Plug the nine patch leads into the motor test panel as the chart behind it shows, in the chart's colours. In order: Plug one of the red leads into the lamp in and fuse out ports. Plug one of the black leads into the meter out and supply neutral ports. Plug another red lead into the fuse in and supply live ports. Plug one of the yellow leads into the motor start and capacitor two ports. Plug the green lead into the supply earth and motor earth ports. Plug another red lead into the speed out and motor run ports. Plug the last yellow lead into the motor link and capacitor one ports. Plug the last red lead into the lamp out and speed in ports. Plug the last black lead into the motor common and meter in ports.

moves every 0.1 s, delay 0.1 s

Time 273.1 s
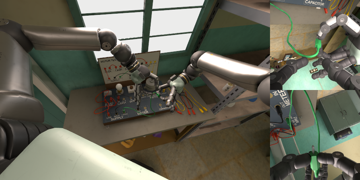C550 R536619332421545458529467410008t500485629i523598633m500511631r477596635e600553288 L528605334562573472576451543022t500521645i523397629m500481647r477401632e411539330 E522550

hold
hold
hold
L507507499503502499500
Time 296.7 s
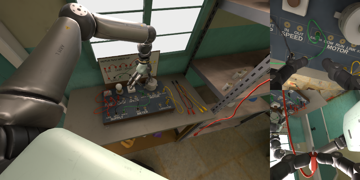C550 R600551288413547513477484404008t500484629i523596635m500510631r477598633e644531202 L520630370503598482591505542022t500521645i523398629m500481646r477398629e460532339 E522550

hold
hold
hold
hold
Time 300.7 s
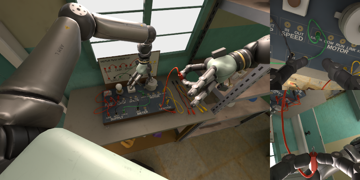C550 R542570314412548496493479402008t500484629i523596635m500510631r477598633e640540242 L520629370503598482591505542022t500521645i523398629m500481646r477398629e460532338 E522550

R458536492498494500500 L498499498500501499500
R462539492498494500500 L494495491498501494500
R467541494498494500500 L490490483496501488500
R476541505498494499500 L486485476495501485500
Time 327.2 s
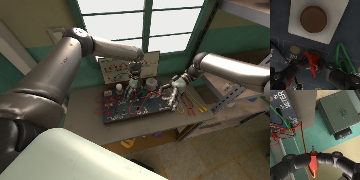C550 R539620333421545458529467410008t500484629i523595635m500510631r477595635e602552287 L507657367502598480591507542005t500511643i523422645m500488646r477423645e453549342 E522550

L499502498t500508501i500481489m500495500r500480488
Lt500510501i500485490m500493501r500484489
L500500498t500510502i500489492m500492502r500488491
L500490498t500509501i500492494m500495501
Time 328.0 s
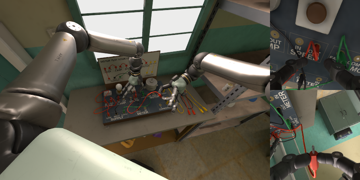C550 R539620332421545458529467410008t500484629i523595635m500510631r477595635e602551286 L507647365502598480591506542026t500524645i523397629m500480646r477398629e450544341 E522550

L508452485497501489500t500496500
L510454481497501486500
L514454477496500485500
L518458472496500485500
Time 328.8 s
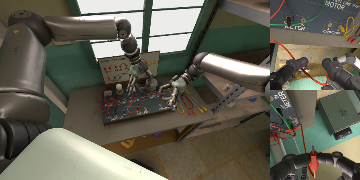C550 R539620333421545458529467410008t500484629i523595635m500510631r477595635e602551287 L521611346539588473588474541022t500521645i523397629m500481647r477398629e425535335 E522550

L519483475498500485500
L518493479498500485500
L515500484498500486500
L509501491498500491500
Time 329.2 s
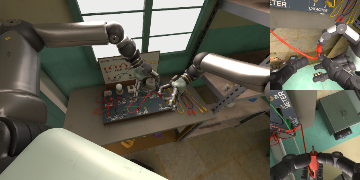C550 R539620333421545458529467410008t500484629i523595635m500510631r477595635e602551287 L529605337556577470580457542022t500521645i523397629m500481647r477398629e417540333 E522550

L503500497499500496500
hold
hold
hold
L500500498
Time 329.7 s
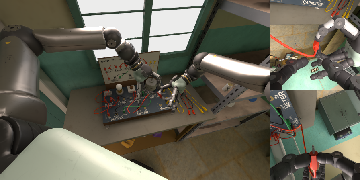C550 R539620333421545458529467410008t500484629i523595635m500510631r477595635e602551287 L531606336561573469577453542022t500521645i523397629m500481647r477398629e414543332 E522550

hold
L500500498
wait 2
L505507496503502497500
L509514494505504495500
L511517496504503496500
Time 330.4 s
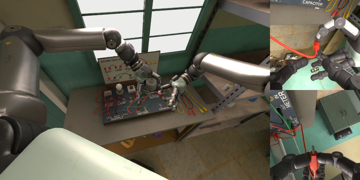C550 R539620333421545458529467410008t500484629i523595635m500510631r477595635e602551287 L532607335562573470577451541022t500521645i523397629m500481647r477398629e414544332 E522550

L511517499
L510514500
L507510499
L504504498
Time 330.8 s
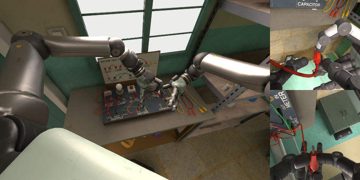C550 R539620333421545458529467410008t500484629i523595635m500510631r477595635e602551287 L536615335564571470577447537022t500521645i523397629m500481647r477398629e418549334 E522550

hold
hold
Lt500498500m500502500
Lt500495500m500505500
L501499499t500495500
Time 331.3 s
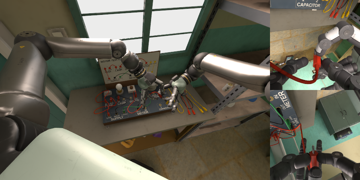C550 R539620333421545458529467410008t500484629i523595635m500510631r477595635e602551287 L537616334564571471576447537021t500520645i523397629m500481647r477398629e418549335 E522550

Lt500495500m500505500
Lt500495500m500505500
Lt500499500m500505500
Lt500501500m500505500
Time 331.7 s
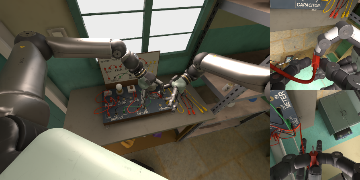C550 R539620332421545458529467410008t500485629i523595635m500510631r477595635e602551287 L537616335564571471576447537010t500515645i523397629m500487647r477398629e418549335 E522550

Lt500493497m500509496r500501501
Lt500481492i500503503m500524487r500505504
Lt500472485i500506505m500536475r500506505
Lt500471484i500507506m500539473r500506505
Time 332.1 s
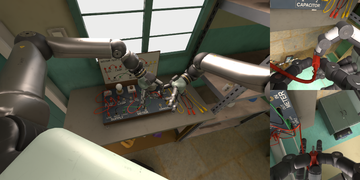C550 R539620333421545458529467410008t500485629i523595635m500510631r477595635e602551287 L537616335564571471576447537007t500515645i523398630m500490646r477399630e418549335 E522550

Li500506505r500506505
Li500506505r500506505
L500499499i500507505r500507505
Lr500507504
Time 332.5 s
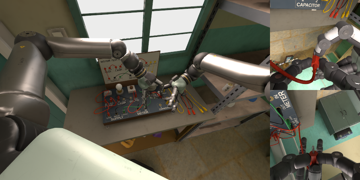C550 R539620332421545458529467410007t500485629i523595635m500510631r477595635e602551287 L537616335564571471576447537005t500513644i523405636m500490646r477406636e418549335 E522550

Lr500506504
Li500504502r500506504
L500498499i500504502r500506504
Li500504503r500503502
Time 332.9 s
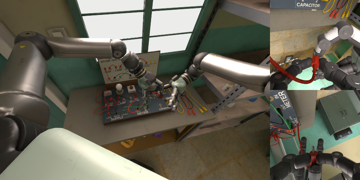C550 R539620333421545458529467410007t500485629i523595635m500510631r477595635e602551287 L537616335564571471576447537005t500513644i523411640m500490646r477413641e418549335 E522550

Li500505503
hold
Li500500499r500499499
Li500500499
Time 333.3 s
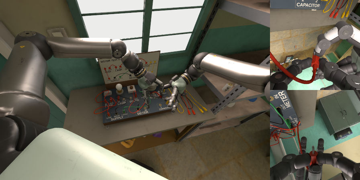C550 R539620333421545458529467410007t500485629i523595635m500510631r477595635e602551287 L537615335564571471576447537005t500513644i523417643m500490646r477416643e418549335 E522550

Li500502501
Li500505502r500501501
Rt500502500m500496498
Rt500501500m500499500
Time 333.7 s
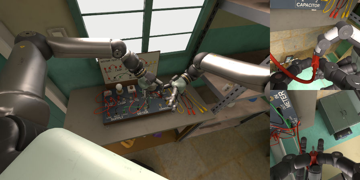C550 R539620333421545458529467410007t500485629i523595635m500510631r477595635e602551287 L537615335564571471576447537005t500513644i523420644m500490646r477416643e418549335 E522550

Rt500499500m500501500 Li500502501r500498499
hold
Rt500499500m500501500 Lr500496497
Rt500498500m500501500
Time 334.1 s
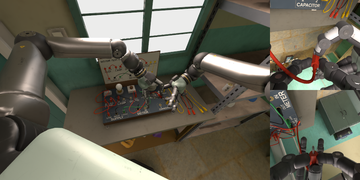C550 R539620333421545458529467410009t500484629i523595635m500511631r477595635e602551287 L537615335564571471576447537005t500513644i523422645m500490646r477415642e418549335 E522550

Rt500495500m500504500
Rt500492500i500503498m500508499r500503498 L500499499
Rt500495500i500505496m500507500r500505496
Rt500499500i500505496r500505496
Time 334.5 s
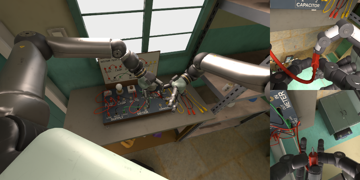C550 R539620333421545458529467410017t500480629i523596634m500515631r477596634e602551287 L537615335564571471576447537005t500513644i523422645m500490646r477417644e418549335 E522550

Ri500504497r500504496
Rt500502500i500503498
Rr500502498
hold
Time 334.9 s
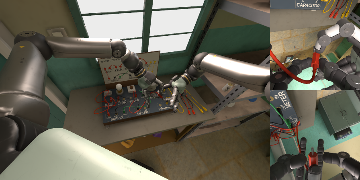C550 R539620332421545458529467410022t500479629i523602629m500519631r477601630e602551287 L537615335564571471576447537005t500513644i523422645m500490646r477417644e418549335 E522550

hold
R510502500i500501499 L497492506
R521505502500500499500 L494486513499499501500
R525507502498503493500 L495486514497494504500
R526507501496506487500 L499491512494489508500
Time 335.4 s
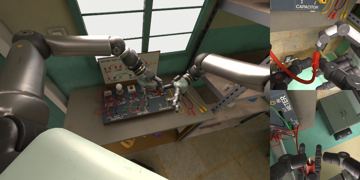C550 R543621333421545458529467410022t500479629i523602630m500519631r477602629e601551287 L535613338564571471576448538005t500513644i523422645m500490646r477417644e418547334 E522550

R528507500495507484500 L501493510492486510500e511490504
R531509500495508483500 L502492512492485510500e513489504
R532510500496509484500 L503493513492485510500e515492505
R534511500496510484500 L503493515492484510500e517492505
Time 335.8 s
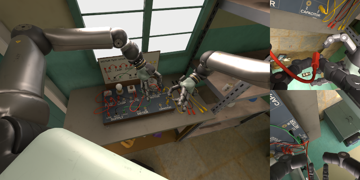C550 R555625335428559462512456411022t500479629i523601630m500519631r477602629e602547286 L535609344559576474573462557005t500513644i523422645m500490646r477417644e421543335 E522550

R534511500496510485500 L504495515493484509500
R534511500496510484500 L503496516493484509500
R533511499497510484500 L503497517493484509500
R533511499497511485500 L503499518494484509500
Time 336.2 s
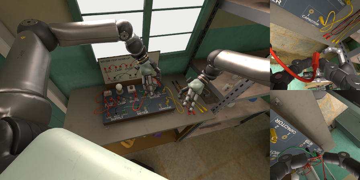C550 R572631336440574469484451414022t500479629i523601630m500519631r477602629e605545284 L536607352553582479559482579005t500513644i523422645m500490646r477417644e428540337 E522550

R533512498498511486500 L504502517494484508500
R533512498498511486500 L504504516494483508500
R532512498499512486500 L503506516495483508500
R531512498499513486500 L502507516495483508500
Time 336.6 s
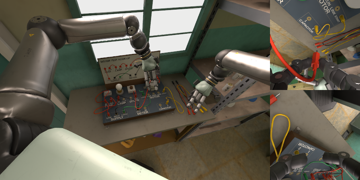C550 R585636336450583474463453420022t500479629i523601630m500519631r477602629e608545282 L538608359548586483542495591005t500513644i523422645m500490646r477417644e434539338 E522550

R532513498500513486500 L502509515495483508500
R532514498500513486500 L503510513496483507500
R531515498501513487500 L502512511496482507500
R530517499501513487500 L501514510496482507500
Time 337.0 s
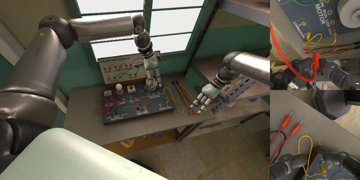C550 R599643336464592482439462430022t500479629i523601630m500519631r477602629e614547278 L538613366542590488517505598005t500513644i523422645m500490646r477417644e441540340 E522550

R529519499502514487500 L501516508496482506500
R526519499503514488500 L501517507497482506500
R523519498503514488500 L501518505497482506500
R519520498503514488500 L501517504497482506500e517506501
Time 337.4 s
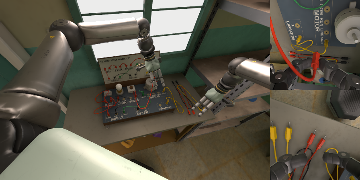C550 R613651336479597490420477444022t500479629i523601630m500519631r477602629e619550274 L539620370536593493489512599005t500513644i523422645m500490646r477417644e447543341 E522550

R514519499504514489500 L501517503497482505500e514507501
R510519498505513490500 L500517502498481505500e514509501
R507520498503509493500 L500518501498481505500e514511501
R504519499 L500517502498481505500e516509500
